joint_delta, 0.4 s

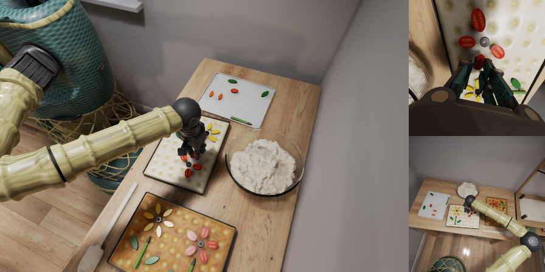R joints 121 57 56 113 -76 -72 -15, 686 -287 68, 5 8 -100, -90 43 -1, 21. Torso joints 566. Camera 836 -698 802, -15 54 -83, 98 22 -4

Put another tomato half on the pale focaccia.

R490500489504487517503498
